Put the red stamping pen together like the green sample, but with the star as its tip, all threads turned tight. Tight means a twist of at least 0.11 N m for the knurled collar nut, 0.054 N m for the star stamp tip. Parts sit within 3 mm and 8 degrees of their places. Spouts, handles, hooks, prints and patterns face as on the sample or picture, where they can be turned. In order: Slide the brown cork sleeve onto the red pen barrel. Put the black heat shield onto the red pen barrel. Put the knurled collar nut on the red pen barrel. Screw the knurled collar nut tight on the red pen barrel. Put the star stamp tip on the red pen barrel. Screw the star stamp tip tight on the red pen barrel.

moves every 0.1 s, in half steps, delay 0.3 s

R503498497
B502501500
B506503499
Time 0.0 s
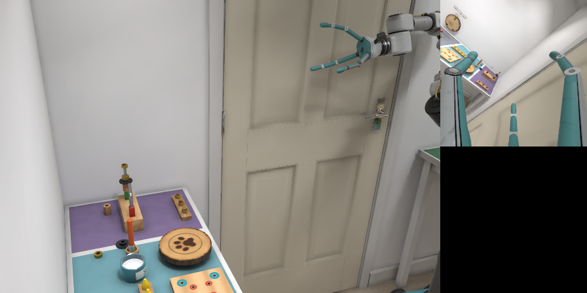C526 R589590603405507470469470590175t500404700i583548700m417548700e730579677

R501498496 B511507497
B517511496
B524515494
B530518493
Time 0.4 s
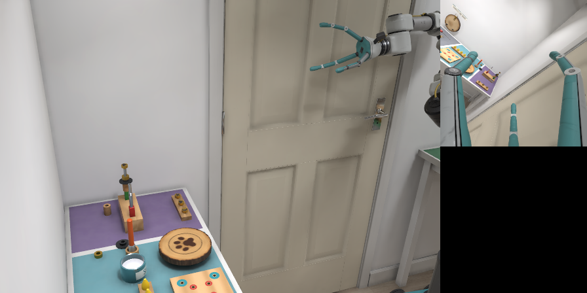C526 R588590603405507470469470590175t500404700i583548700m417548700e729579675

B535521492
B540523491
B544526490
B548528489
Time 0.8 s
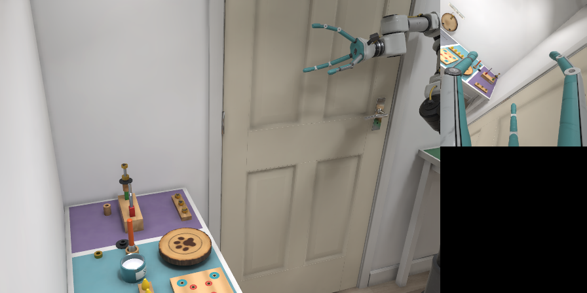C526 R578589595404507472471470591175t500404700i583548700m417548700e721578665

B552530488
B556532488
B559535487
B561536486
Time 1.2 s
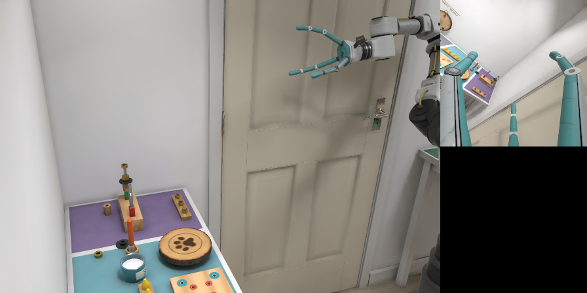C526 R563589585403507475474470592175t500404700i583548700m417548700e707578650

B563537486
B564537486
B565538485
B565538485
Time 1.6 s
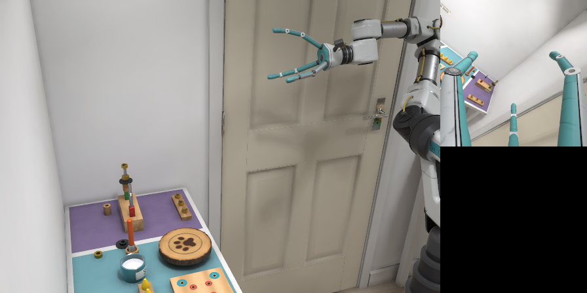C526 R541589571403507479478470593175t500404700i583548700m417548700e689578631

B565538485
B564537486
B562536486
B559534487
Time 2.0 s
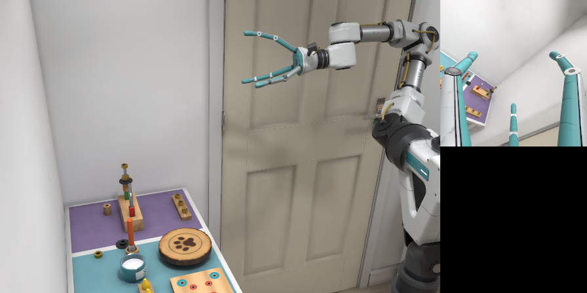C526 R518589558402507483482470594175t500404700i583548700m417548700e668579611

B556533487
B554532488
B550530488
B546527490
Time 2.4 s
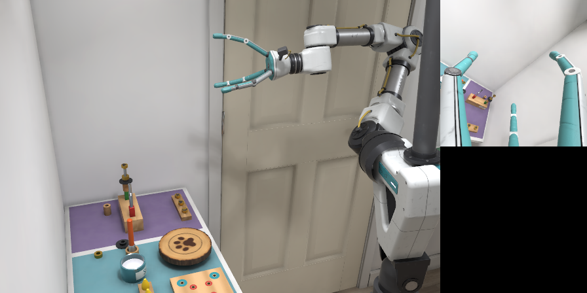C526 R496589547401507487486470594175t500404700i583548700m417548700e649579594

B541524491
B537521492
B531518493
B526515494
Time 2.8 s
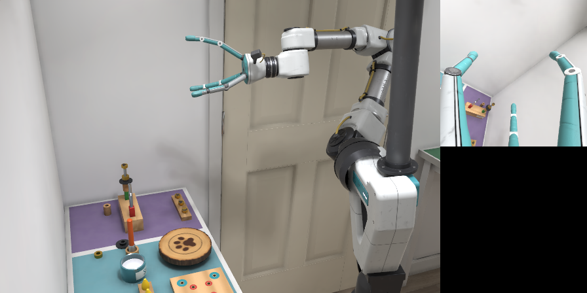C526 R479589538401507490488470595175t500404700i583548700m417548700e633579581

B520512495
B514509497
B508505498
hold
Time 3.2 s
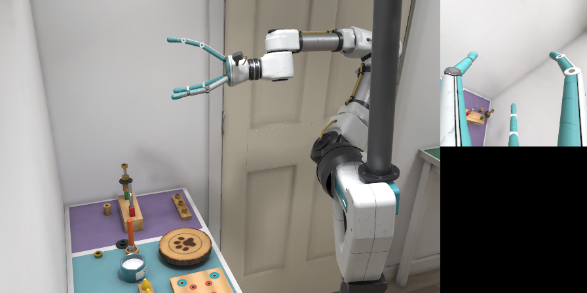C526 R469590534401507492490470595175t500404700i583548700m417548700e624579574

hold
hold
hold
hold
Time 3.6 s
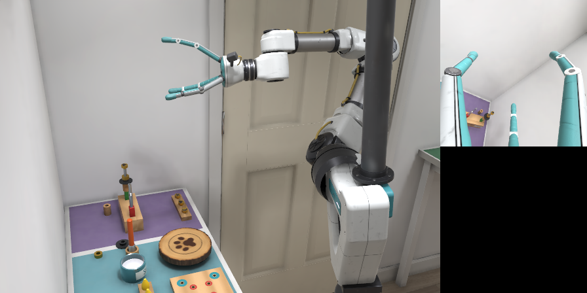C526 R467590534401507492491470595175t500404700i583548700m417548700e622579573

hold
hold
hold
R492510496486498496500t500501500i499499500m501499500e485520526
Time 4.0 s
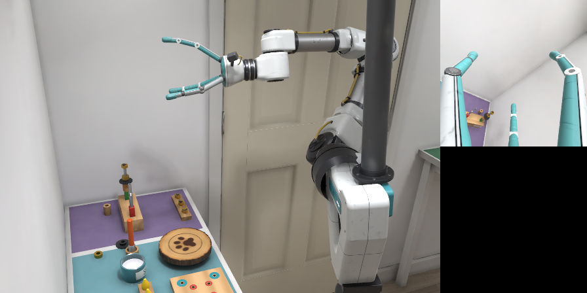C526 R467590534401507492491470595175t500404700i583548700m417548700e622579573

R482526497469496489500t500507500i494497500m506497500e466536551
R470544497450494480500t500512500i490494500m510494500e449544564
R463558495436492476500t500511500i490495500m510495500e443546564
R458564486426490473500t500511500i491495500m509495500e435550565
R456566480419488471500t500511500i490495500m509495500e428564569
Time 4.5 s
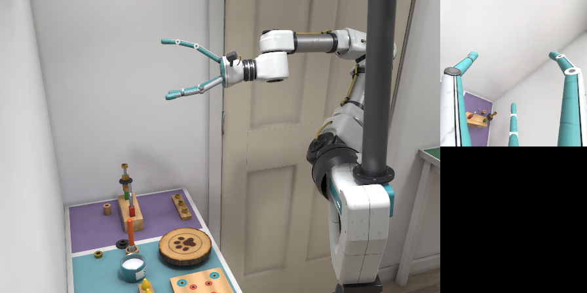C526 R466592534401510490488480597170t500408700i579546700m421546700e617582579

R457562476416488468500t500511500i491494500m509494500e421582575
R457558472414488468500t500511500i491494500m509494500e417598577
R459550469413488469500t500511500i491494500m509494500e416612573
R458542467411488472500t500511500i490495500m510495500e418620564
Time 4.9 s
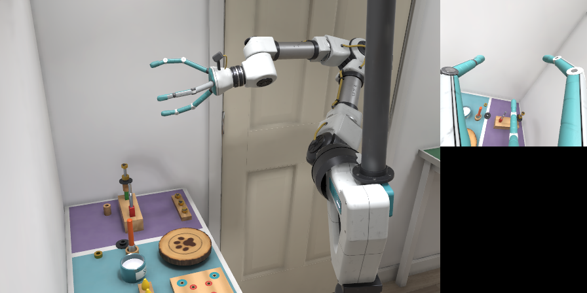C526 R459604531404519478483525595140t500424700i566539700m433539700e605591589

R457532470411490472500t500511500i490495500m510495500
R457524472412490473500t500511500i490495500m510495500
R457514476412492473500t500511500i490494500m510494500
R453506479411494476500t500511500i490494500m510494500
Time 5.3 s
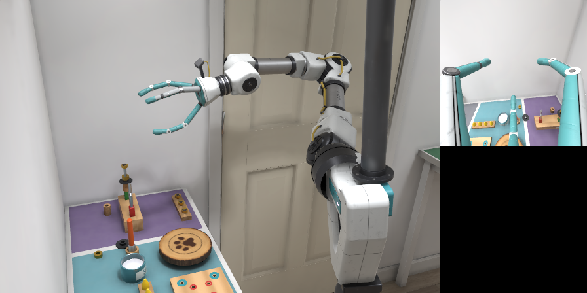C526 R452613526410520461486571569113t500438700i555531700m445532700e592608600

R450498487409496477500t500512500i490494500m510494500
R449494493413498477500t500512500i490494500m510494500
R459492496434500483500t500512500i490494500m510494500
R472490496459500490500t500512500i489494500m511494500
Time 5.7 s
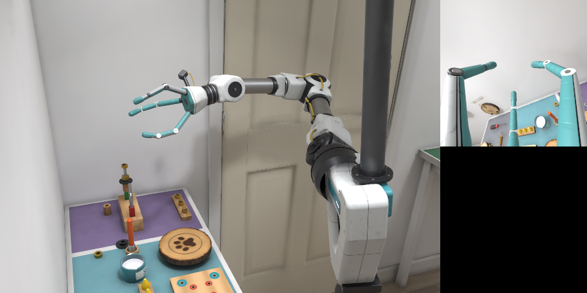C526 R444615523414510449498597523084t500452700i542525700m458525700e580626605

R484492495477502495500t500511500i489494500m511494500
R490490495487502498500t500506500i495497500m505497500
R492492494489502497500t500503500i496497500m505497500
R490490495489500497500t500506498i493496498m507496498
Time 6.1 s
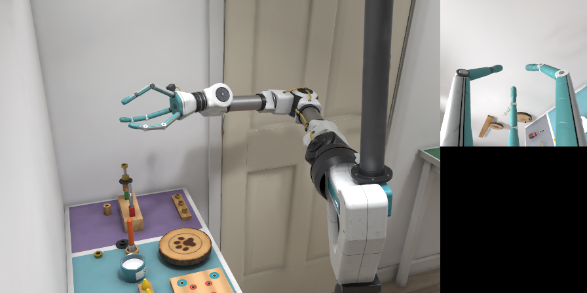C526 R438614523415499447507599486054t500468700i530517700m470517700e575634605

R490492495489500497500t500501500i498499500m502499500
R487492494489500497500
R489492491489500497500m498501501
R489492493487502498500t500499500
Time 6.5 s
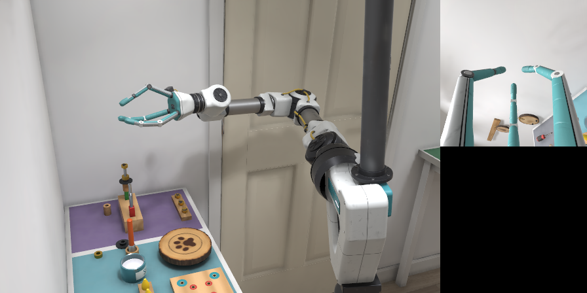C526 R437613524415496448509597479037t500475699i522513699m478513699e574635605

R489492497486502496500
R489492499486502496500
R489492499487500498500
R489492497485500499500
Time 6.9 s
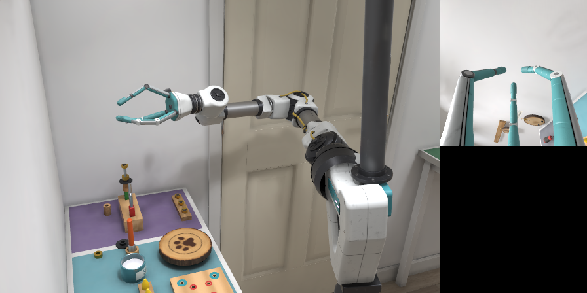C526 R435613524415494448510595472041t500473700i523514700m477513700e572636605

R473492507466502492500
R454486519443506485500
R438486530423510476500e448568487
R428490538414512473500e442566483
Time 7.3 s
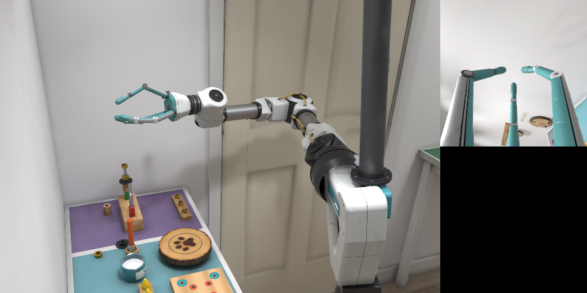C526 R433613525414492449513592464041t500473700i523514700m477513700e570640605

R427496542414514468500e446556482
R430502543416516466500e446542482
R433504540418516461500
R441502533422516458500
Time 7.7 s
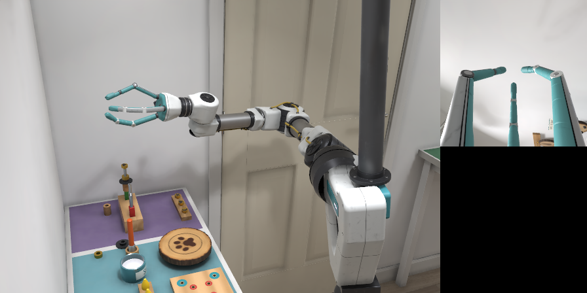C526 R423611532410483459520566428041t500473700i523514700m477513700e562650603

R453500523427516454500
R462500514432514450500
R477496507437512447500
R490492501443510445500
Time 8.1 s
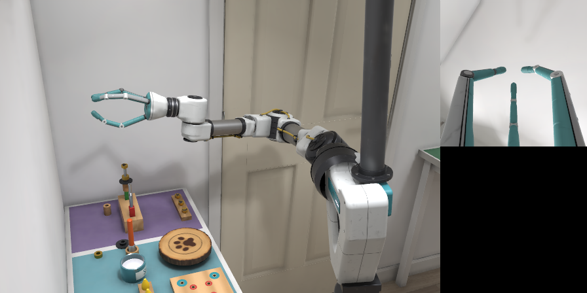C526 R411612540404488474523520405041t500473700i523514700m477513700e553652601

R504488501448510443500
R513488500452512442500
R516488505454514441500
R518492511455518439500
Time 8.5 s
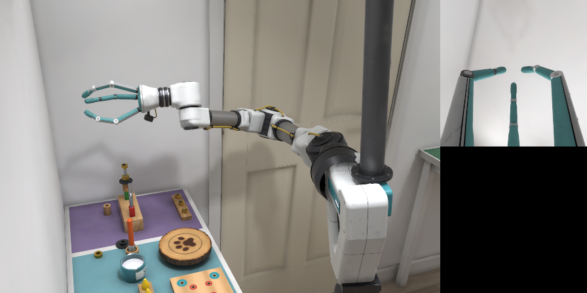C526 R407613543402509482516478404041t500473700i523514700m477513700e545647599

R516498516455522439500
R512506519455526439500
R505518522456530441500
R499528523456534441500
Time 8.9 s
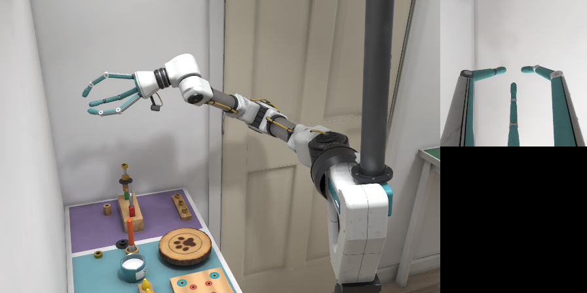C526 R409613545409537484495450414041t500473700i523514700m477513700e536640595

R490538522457538442500
R485546519458542442500e443466459
R480556517461546443500e445464459
R478564516465550444500
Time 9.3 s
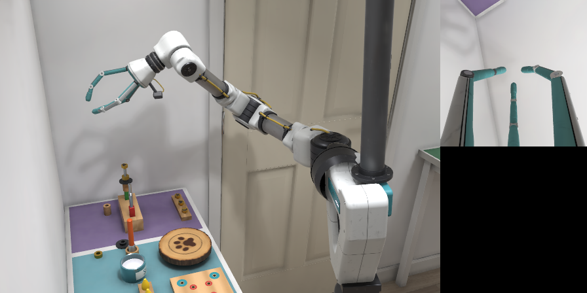C526 R410619549423562485462436433041t500473700i523514700m477513700e525635589

R476572516468554445500
R475578514472558446500
R478584516477562448500
R480588517480566450500
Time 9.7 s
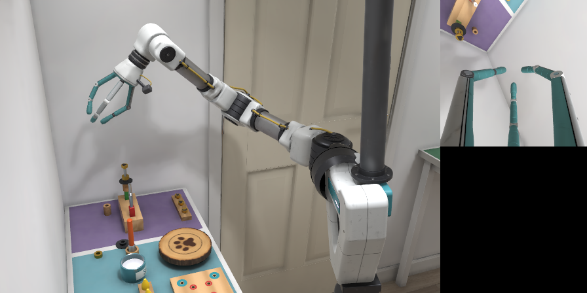C526 R408630552444581486427443463041t500473700i523514700m477513700e516629582

R483592520485568452500
R488594523489572453500
R493592525495572458500
R498588528498570461500
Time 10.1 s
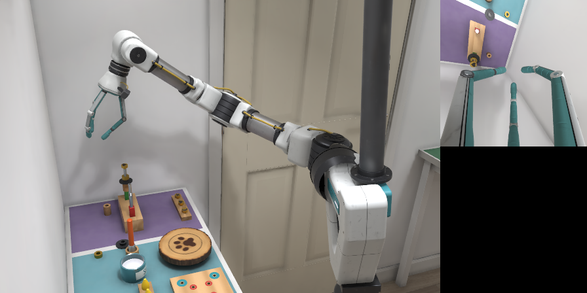C526 R405646556466594489406466501041t500473700i523514700m477513700e506628572

R503576529502564468500
R507562527506558473500
R509546522507546481500
R510534518506536486500
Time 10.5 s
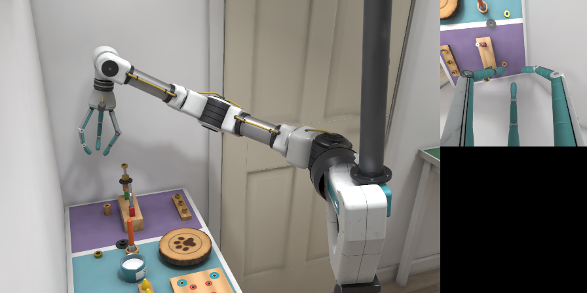C526 R405662561488599494409491541041t500473700i523514700m477513700e498629562

R508520512506522492500
R506510506503512495500
hold
hold
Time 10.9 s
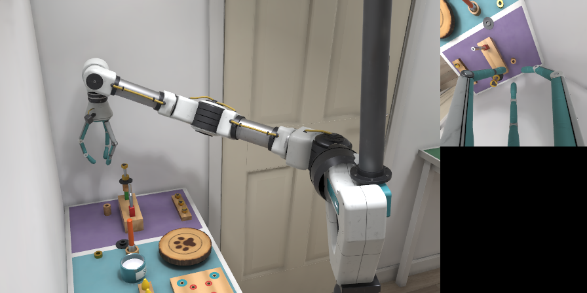C526 R407670565499600499423500563041t500473700i523514700m477513700e495629556

hold
hold
hold
hold
hold
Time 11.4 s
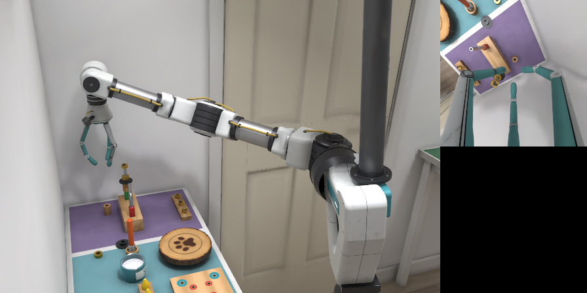C526 R407671566500600500425500566041t500473700i523514700m477513700e494629556

R507496496
R508494493
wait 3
R505498496
hold
hold
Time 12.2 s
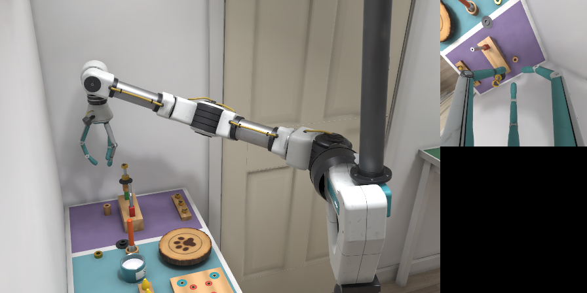C526 R407671566500600500425500566041t500473700i523514700m477513700e495629556

R505508496
R503522497e501506502
R503546497
R501564497
R501582497
R499592498
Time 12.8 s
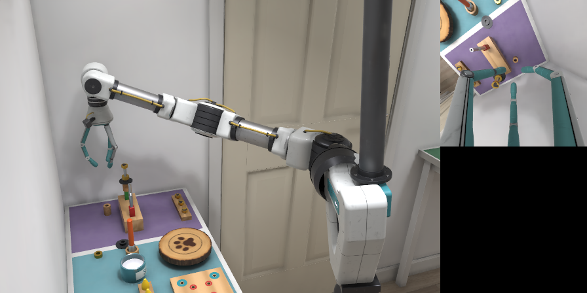C526 R407674566500600500425500566041t500473700i523514700m477513700e495631558

R499596498
R499598498501500502500
R499598498
R499596496
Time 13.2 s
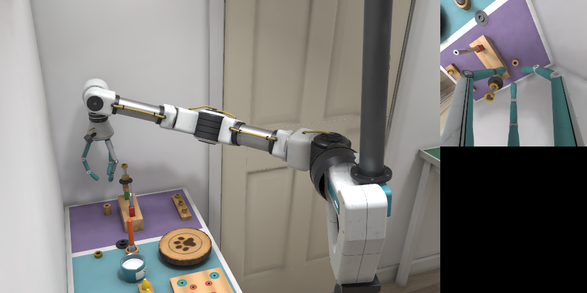C526 R407690566500600500425500566041t500473700i523514700m477513700e497639560

R499586496
R501574496e498532492
R503556497e498520494
R503540497t500502500i498499500m502499500
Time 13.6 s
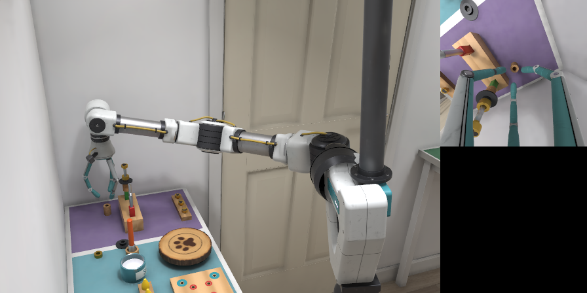C526 R406706566500600500425500566041t500473700i523514700m477513700e498648561

R503528497t500507500i493496500m507496500
R503522497t500512500i489494500m511494500
Rt500512500i490494500m510494500
R503504497t500505499i494496498m506496498
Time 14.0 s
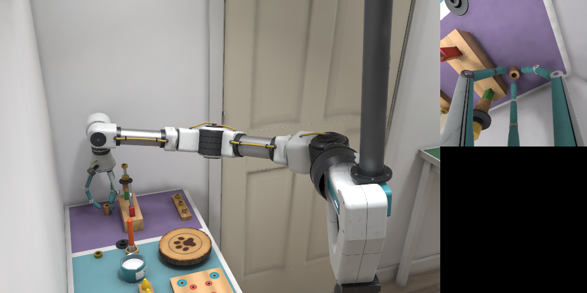C526 R406715566500600500425500566036t500476700i521512700m479512700e499651561

Rt500509497i487493495m512493495
Rt500514494i480488491m520489491
Rt500515494i479488491m520489491
Rm520490492
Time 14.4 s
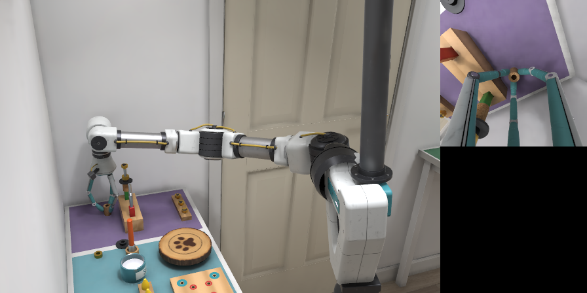C526 R406717566500600500425500566020t500484699i514508699m486508699e499652561

hold
hold
R504478499
R504454499
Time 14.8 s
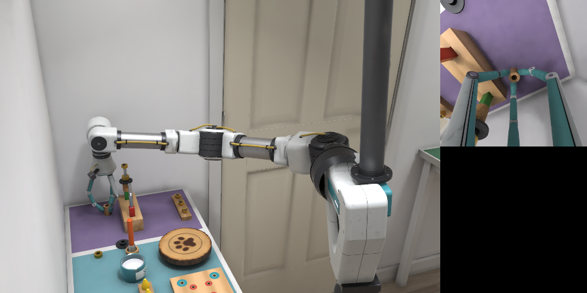C526 R406717566500600500425500566018t500485698i514509699m487507699e499652561

R501424497
R503402497
R503386497
R505374496502500499500
